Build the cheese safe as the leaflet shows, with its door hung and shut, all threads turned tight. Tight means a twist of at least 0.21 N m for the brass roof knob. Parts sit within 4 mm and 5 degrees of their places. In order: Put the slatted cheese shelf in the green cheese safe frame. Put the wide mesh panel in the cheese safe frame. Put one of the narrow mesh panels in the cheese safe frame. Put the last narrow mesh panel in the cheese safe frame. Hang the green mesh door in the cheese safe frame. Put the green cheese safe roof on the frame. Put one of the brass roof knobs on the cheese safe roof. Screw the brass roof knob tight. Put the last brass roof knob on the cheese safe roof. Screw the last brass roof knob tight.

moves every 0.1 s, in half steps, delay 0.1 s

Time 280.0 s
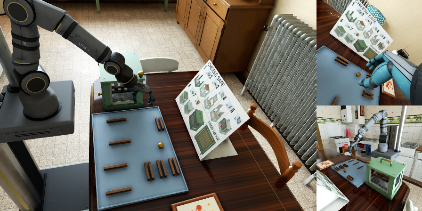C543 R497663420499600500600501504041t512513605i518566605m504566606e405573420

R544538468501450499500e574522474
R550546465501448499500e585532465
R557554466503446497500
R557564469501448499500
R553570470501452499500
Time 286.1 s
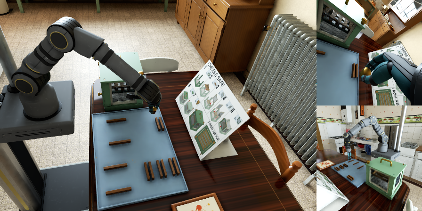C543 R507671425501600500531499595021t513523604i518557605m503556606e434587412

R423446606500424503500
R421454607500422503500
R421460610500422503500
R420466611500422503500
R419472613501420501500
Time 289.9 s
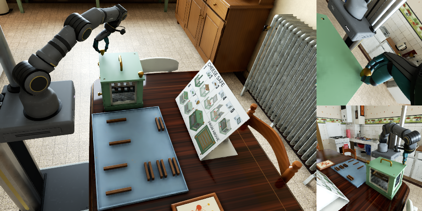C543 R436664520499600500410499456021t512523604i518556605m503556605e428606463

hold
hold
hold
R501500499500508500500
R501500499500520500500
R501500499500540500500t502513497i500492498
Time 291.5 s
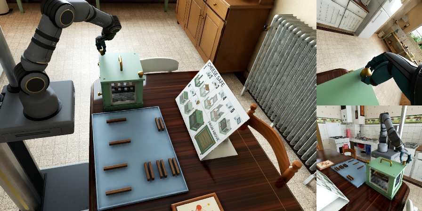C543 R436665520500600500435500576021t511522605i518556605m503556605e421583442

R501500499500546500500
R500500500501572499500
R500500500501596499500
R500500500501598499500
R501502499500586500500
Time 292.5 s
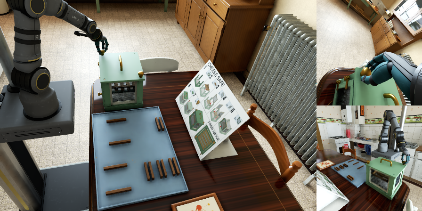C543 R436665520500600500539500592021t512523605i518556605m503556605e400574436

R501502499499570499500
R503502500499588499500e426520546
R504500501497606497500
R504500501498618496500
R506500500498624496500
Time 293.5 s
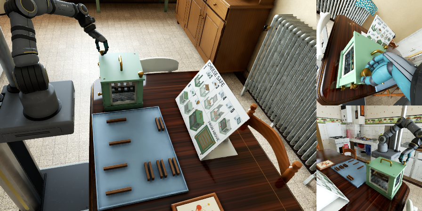C543 R436665520500600501589500455021t511522605i518555605m503555605e378592463

R503500497497620500500t505514497i499493498m501497499
R503500497499600501500
R501500499499572501500
R503500497499540501500
hold
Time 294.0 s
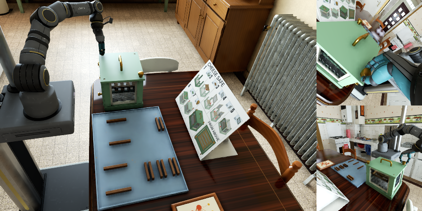C543 R436665520501600500520500402021t512523605i518556605m504556605e390608476

hold
hold
R503500497499476501500t503508498i499495499m500497499
R501500499499450501500t501502500i500499500m500499500
R501500499499414501500t500499500i500501500m500501500
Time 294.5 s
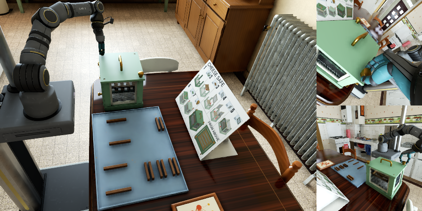C543 R436665520500600500520500402021t512522605i518556605m503556605e391609477

R501500499500390500500t499499500i500501500m500502500
R500500497499376499500t499499500i500502500m500502500
R500498497499370499500t499498500i500503500m500503500e448420421
R500498497499370499500t499497500i500503500m500503500
R500498497499370499500t499497499i500501500
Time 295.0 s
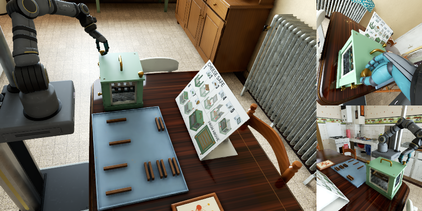C543 R437665520500600500591500459029t512518605i518559605m503559605e378593465

R500500497499370499500
R500500497500372500500
R500500497500380500500t501500500i500501500
R499500499499388501500t501501500
R501498499500402500500
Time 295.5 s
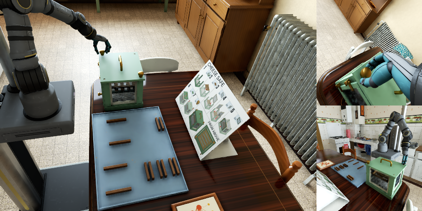C543 R436666520500600499583500555032t512516604i518560605m503561605e385578445

R504494498503420500500
R504494498503434500500
R504494498500440500500
R504496498500438500500
R503496500501430501500
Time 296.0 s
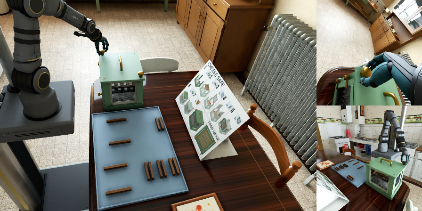C543 R436666519501600499537501593032t512517604i518561605m503561605e399575436

R501496501503422503500
R500496503503412503500
R500496503502398504500
R501496501500382503500
R503498500500374503500
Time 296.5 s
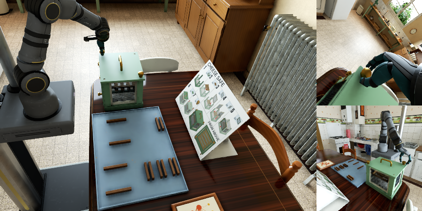C543 R436665520502600500469501595032t512517604i518561605m503561605e412577436

R504498498500370503500
R506500497500370503500
R503500497500372503500
R503500497499372501500
R503500497499376501500
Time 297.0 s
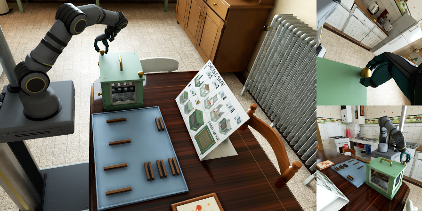C543 R436665520500600502402500521032t512517604i518561605m503561605e428592448

R503500497497396500500
R503500497497424500500
R500498497499458499500
hold
hold
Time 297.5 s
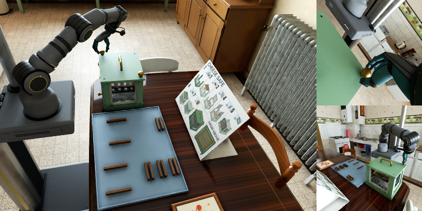C543 R436665520499600501409500457032t512517604i518561605m503561605e430606462

hold
Rt500503500i500497500m500497500
Rt500505500i500495500m500495500
R501498499500504500500m500495500
R501498499500508500500t500504500m500495500
R503500497500526500500t501500500i500499500m500499500
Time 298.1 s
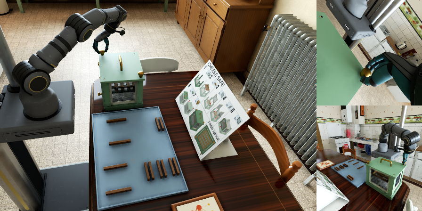C543 R436665520500600501409500458024t512521604i518558606m503557605e429606462

R503500497500550500500t501504499i500496499m500499499e502466472
R503500497500584500500t501509497i500493498m500497498
R501498499501608501500t501512497i499492498m500496498
R500498497501624501500i499492498
R500498497501628501500m500496499
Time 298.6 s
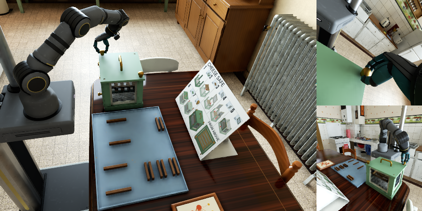C543 R436665520500600501401500514022t513522604i518557605m503556605e430597454

R500498497500630500500
R501498499500628500500
R501498499500628500500
R501498499501624499500
R501498499501610499500
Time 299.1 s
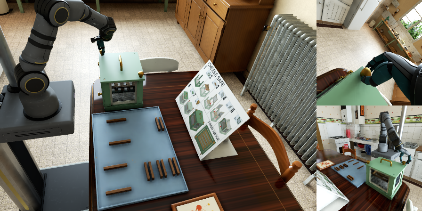C543 R436665520500600500462500593021t512522604i518556605m503555605e418580438

R501498499501592499500
R503500497500580500500
R501500499500572500500
R501500499500566500500
R501500499500562500500
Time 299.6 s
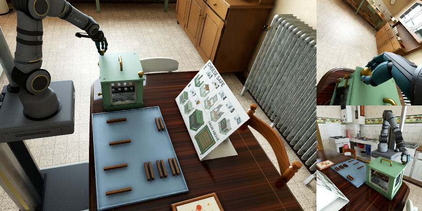C543 R436665520500600500532500595021t512523604i518557605m503556605e403575435

R501500499499560499500
R501500499499568499500
R503500500497582497500e433514542
R503498500498598496500
R503498500498612496500
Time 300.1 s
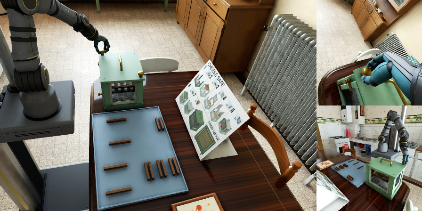C543 R436666520499600500578501562021t512523604i518557605m503556605e392575440

R504498498498620496500
R504498498497626497500
R503498500497628497500
R503498500499628499500
R501498499499626499500
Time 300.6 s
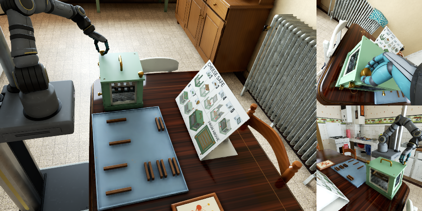C543 R436665520500600500595500469021t512522604i518556605m503555605e379587458

R501498499500626500500
R501498499499624501500
R501498499499604501500
R501498499499578501500
R501498499499546501500
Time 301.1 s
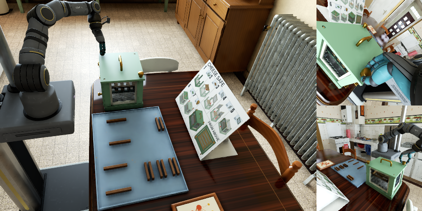C543 R436665520500600500531500405021t512522604i518557605m503556605e389605475

hold
hold
hold
R501498499500476500500t502508498i500494498m501497499
R501498499500450500500t501503500i500498500m500499500
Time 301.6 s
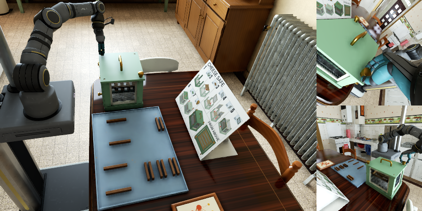C543 R436665520499600499518499402021t512522604i518557605m503556605e393609477

R500498497501416499500t500499500i500501500m500501500
R503498497503392500500t499499500i500501500
R503498497500376500500t499498500i500502500m500502500e436420431
R500498497500372500500t499498500i500502500m500503500
R500498497500370500500t499498500i500502500
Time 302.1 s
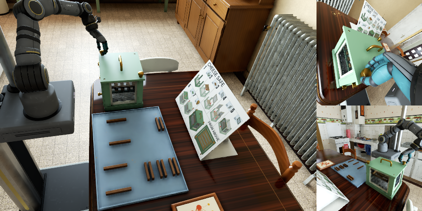C543 R436665520499600500574500433025t512520604i518558605m503557605e382596468

R500498497500370500500
R501498499500370500500t500499500m500502500
R500500497501374501500
R500500497501384501500t501499500i500501500
R500500497501394501500
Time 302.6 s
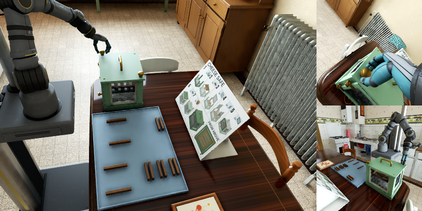C543 R436665520499600499592501540030t512518604i518560605m503561605e384579448

R501498499501406501500m501500500
R504496498501420501500
R506496497501430501500
R506496497501434501500
R504496498501434501500
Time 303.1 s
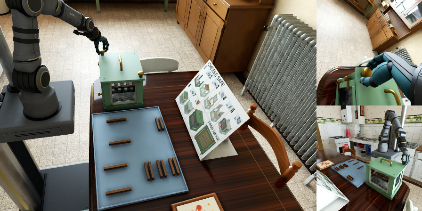C543 R436666520500600498545502589031t513518604i518561605m504561605e397575437

R503496500503426503500
R501496501503420503500
R503496503503410503500
R501496501502394504500
R501496501502380504500
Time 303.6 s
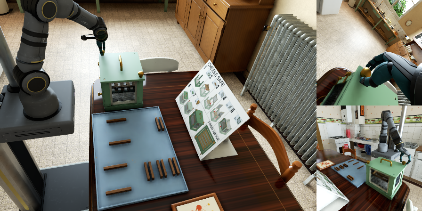C543 R436665520502600499483501599031t513518604i518561605m504561605e409576436

R503498500500372503500
R503498497500372503500e571566559
R504500496499372504500
R503500497497372503500
R503500497499372501500
